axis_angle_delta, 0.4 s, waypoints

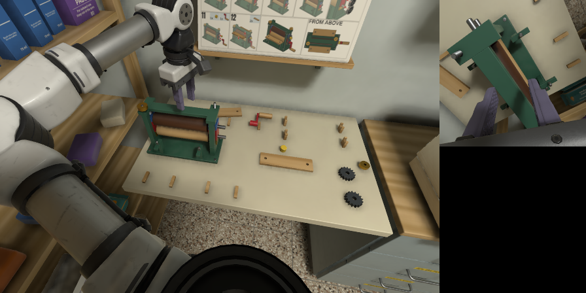R 710 196 226, 0 1 -100, -94 34 0, 40. Base. Head 10 50. Camera 246 14 604, 64 12 -76, 18 -98 0

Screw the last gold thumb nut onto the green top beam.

position: 0.6 -15.2 -2.3; rotation: 0.00 0.00 1.00 27.2
base: 0.0 0.0 0.0
head: -0.1 0.0
